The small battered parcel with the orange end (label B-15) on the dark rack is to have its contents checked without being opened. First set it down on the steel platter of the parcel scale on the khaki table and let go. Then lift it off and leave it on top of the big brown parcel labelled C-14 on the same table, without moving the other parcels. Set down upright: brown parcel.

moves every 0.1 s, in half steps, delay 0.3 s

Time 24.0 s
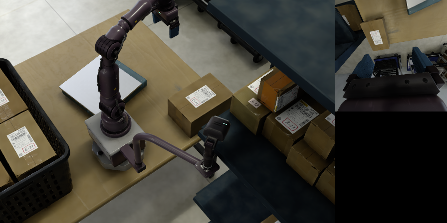C555 R497804563500600500439500579094e450772507

hold
R503496492503508503500
R510488478509520505500
R520480462513534509500
R528472450519548513500
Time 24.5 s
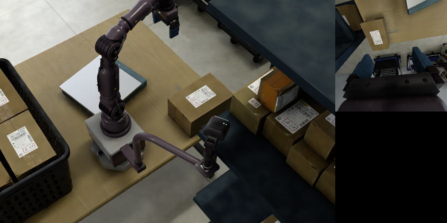C555 R497804563499600501441499581094e449772507

R530468440522558514500
R533466434524562513500
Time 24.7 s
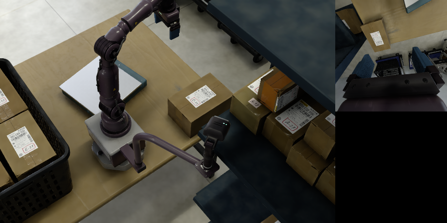C555 R499802559496600506452493587094e448772505

R537464432525562515500
R537464432526562514500
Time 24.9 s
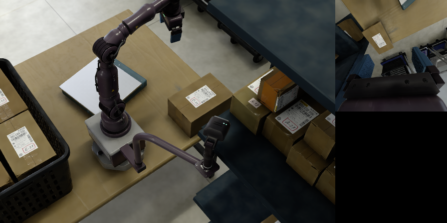C555 R503798552493598516473483595094e447772503

R539466431526562514500
R539466431526562514500
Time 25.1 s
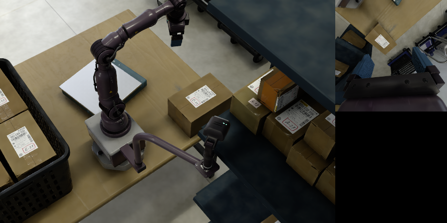C555 R507794544493596527497472596094e446772501

R541464431527562516500
R542464428529562515500
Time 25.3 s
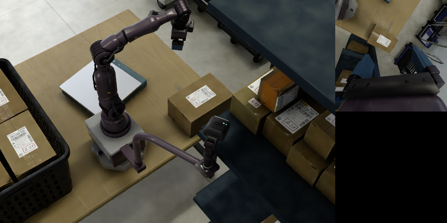C555 R511790537496592539522463590094e445772500

R544466427530562513500
R544466427530560513500
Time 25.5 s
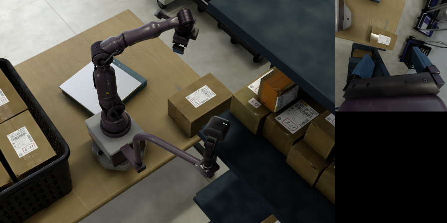C555 R516786529501587549545456578094e446772499

R545464424532560512500
R548464423532560512500
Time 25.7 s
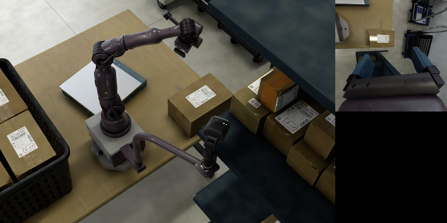C555 R521782521509581558564451559094e447772499

R547466421534558513500
R548466418537558509500
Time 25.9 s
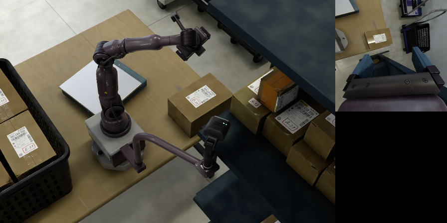C555 R526778512519574564578449536094e449772499

R551464415539558508500
R552464412539558508500
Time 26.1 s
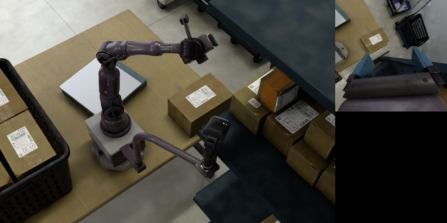C555 R531774503531567568586450510094e453772499

R553464410540556506500
R553464405543554502500
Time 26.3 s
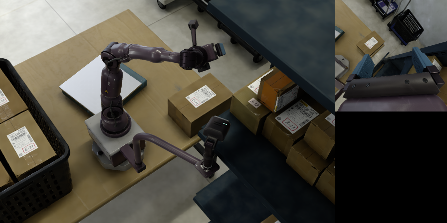C555 R537770494544558569587454484094e458773498

R556464402545554501500
R557462399547552501500
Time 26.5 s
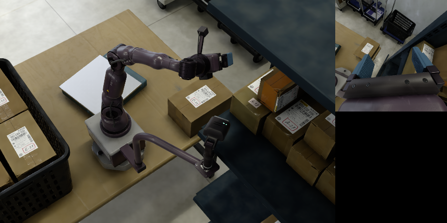C555 R542766484557549566582461458094e463774496

R555464400547548498500
R552468403544544495500
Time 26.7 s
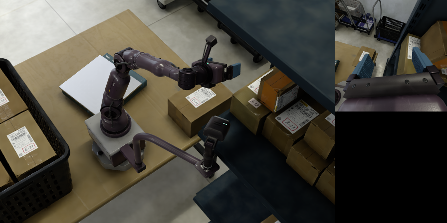C555 R548762473570539560571471437094e468776493

R543474421535534495500e537526465
R531480442526524495500e532524474
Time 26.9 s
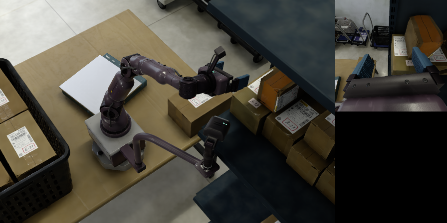C555 R554758462580528553558484420094e474779488

R520488467515514495500e520514486
hold
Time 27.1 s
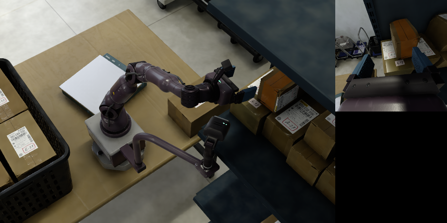C555 R559755452587520545546495412094e478782484

hold
hold
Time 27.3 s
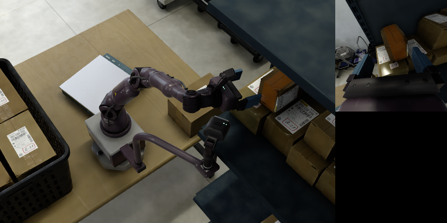C555 R561753448590516541541500409094e480783482

hold
R519510502498498496500
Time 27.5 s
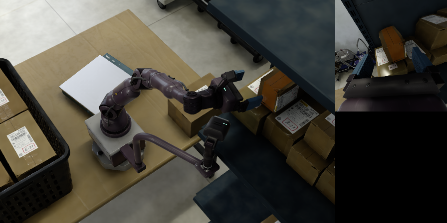C555 R561753448590516540541500409094e480783482

R537522505497494495500e528516498
R548528509497492493500
R550528512496492491500
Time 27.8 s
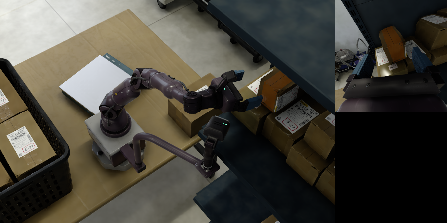C555 R562753448590515540541500409094e481784482

R544522510497494493500
R536514512497496495500
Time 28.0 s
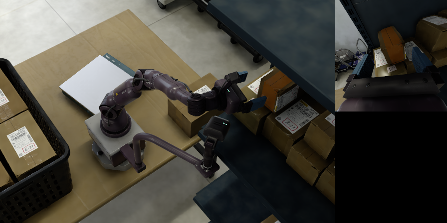C555 R567756449589514543543498410094e485787481

R532510516
R532508521501498497500
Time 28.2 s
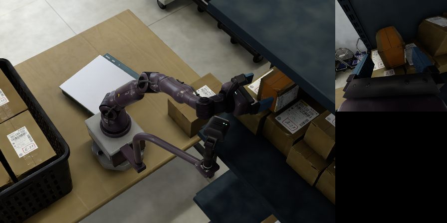C555 R572759450589511545546495411094e488789480

R531508519
R531508519501498497500
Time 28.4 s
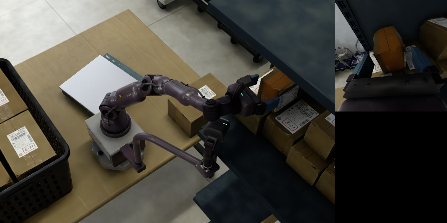C555 R576761452588510546547493412094e489790480

R528506518
R525504515501500497500
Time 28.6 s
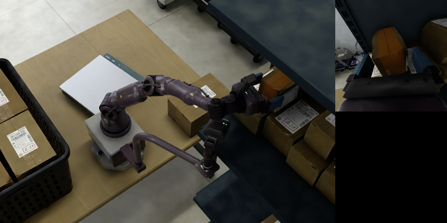C555 R580762454588509547547493412094e491791480

R515502509
hold
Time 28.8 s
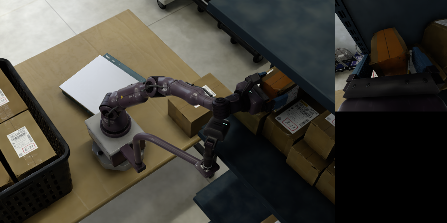C555 R583763456588508547548493413094e492793480

hold
R491500515
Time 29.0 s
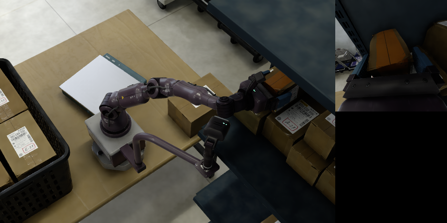C555 R585763458588507547548493412094e493793480

R486500526
R487500524
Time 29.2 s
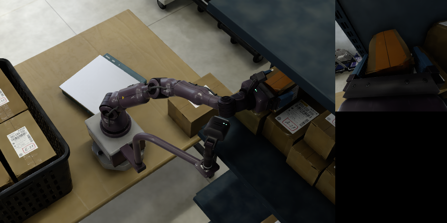C555 R586763458588507547548493412094e493793480

R493500514501500502472
R496500506
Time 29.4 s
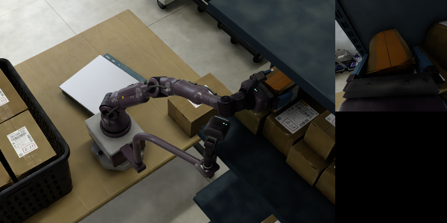C555 R584763460588507547548493412094e491790485

hold
hold
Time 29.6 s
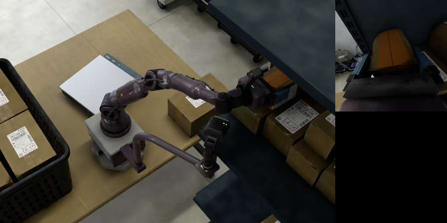C555 R583763462588507547548493412094e490788487

R498500501
R489490501501498497500e500498504
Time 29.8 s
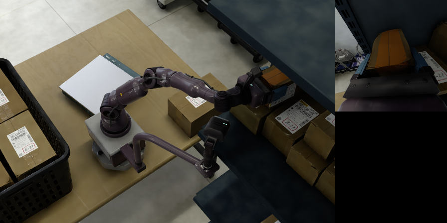C555 R583763462588507547548494412081e490788487

R478478501
R468474508501498497500
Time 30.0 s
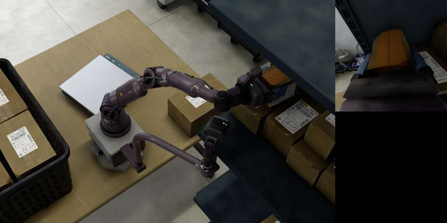C555 R583763463588507547548494412081e490788487

R456474518503496497500
R437480540504492500500
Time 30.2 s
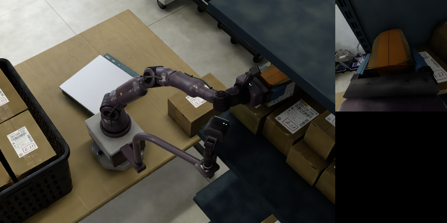C555 R581761463587507548548494413081e489787488

R421490558503486503500
R409498570503482503500
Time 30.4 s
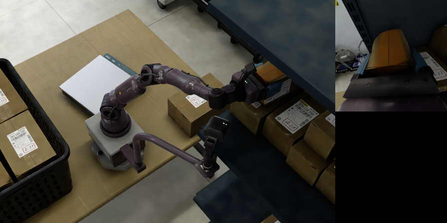C555 R576758464587505549549494413081e485784491

R403504577503480505500
R406510583503476505500
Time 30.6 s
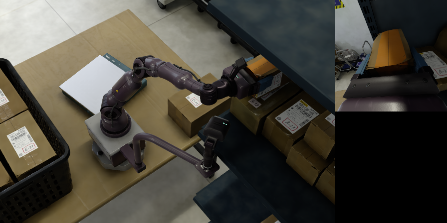C555 R567757471584505553553496416081e476779496

R413518588502472504500
R421530596501470502500
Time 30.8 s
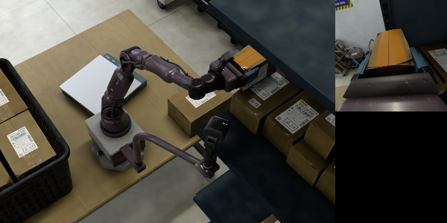C555 R556757479580506559559498420081e463774499

R427540600501468502500
R435548603501464502500
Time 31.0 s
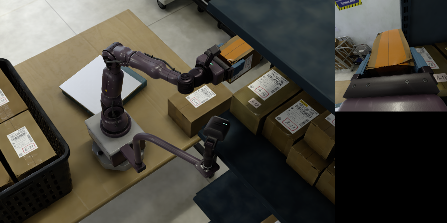C555 R547759489574506567567499426081e450772497

R441554602500462500500
R445558600500462500500
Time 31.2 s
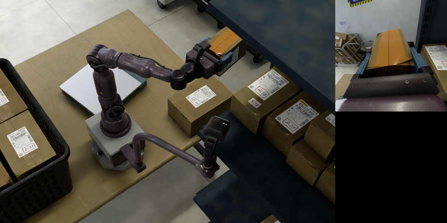C555 R538764500565506576576500435081e439772494

R443560597500462500500
R444564594500462500500
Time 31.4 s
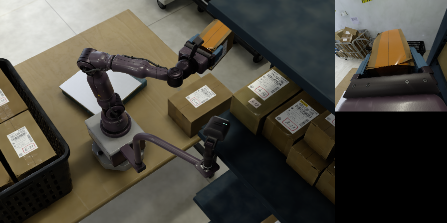C555 R532770511554506584584500446081e434773491

R445568591500462500500
R446572589500462500500
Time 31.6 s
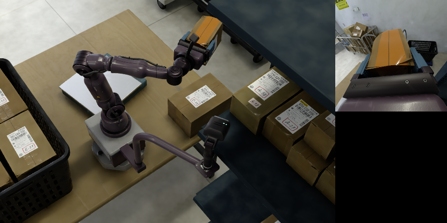C555 R525777522541506591591500459081e431774490

R445574587500462500500
R445576582500464500500
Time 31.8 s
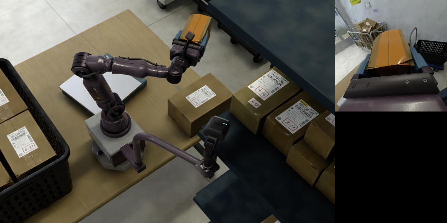C555 R519785532527506596596500473081e431774489

R445578581500464500500
R446578580500462500500
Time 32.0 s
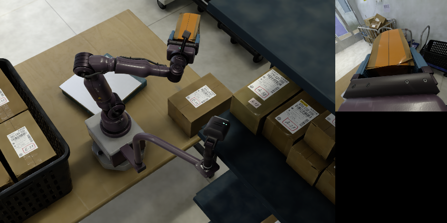C555 R513793542513506599599500487081e433773489

R446580578500462500500
R441582573500462500500
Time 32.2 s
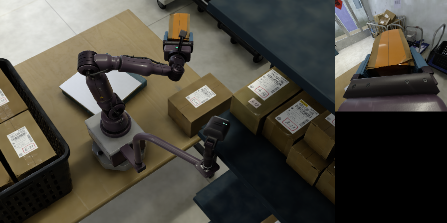C555 R506802551499506600600500501081e437773491

R436582567500462500500
R428580559500464500500
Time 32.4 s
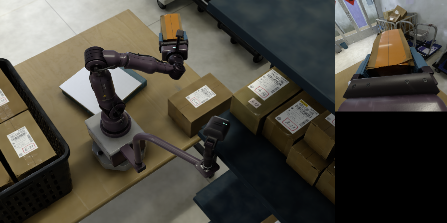C555 R500811560484507599599500516081e444772496

R422580551500464500500
R417582540500464500500
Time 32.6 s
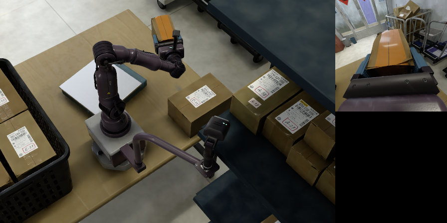C555 R493820567470506595595500530081e450772503

R413582531500464500500
R406580521500466500500
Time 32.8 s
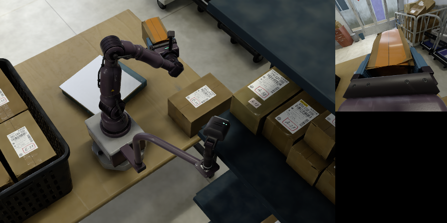C555 R484829573457507590590500543081e456773509

R402576512500468500500e524526571
R401574504500470500500
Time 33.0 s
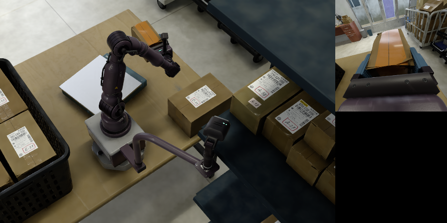C555 R475838577445506583583500555081e461775517

R399572496500470500500
R399570491500470500500
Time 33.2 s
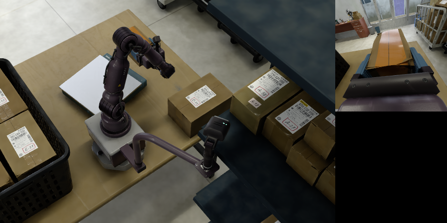C555 R463847578435506576576500565081e464778525

R399572491499470498500
R400574493499472498500
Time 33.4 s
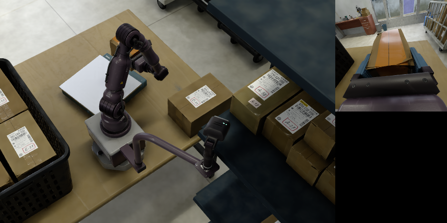C555 R452855578427506568568500573081e465782533

R406576492500474500500
R426582497500478500500
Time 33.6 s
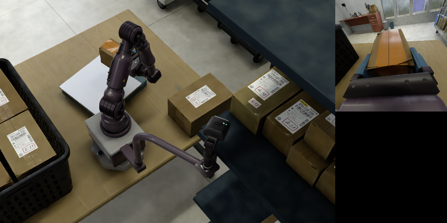C555 R441863577419507559559499581081e466787541

R446584503500484500500e496584577
R467570504500490500500
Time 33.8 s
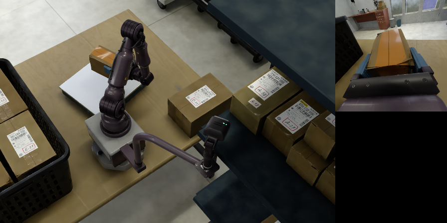C555 R430872576414507550551499586081e466794550

R485550505498494501500
R495526504
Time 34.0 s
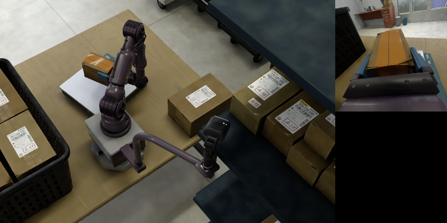C555 R424881577411506545545499589081e466803559

R498508501
hold
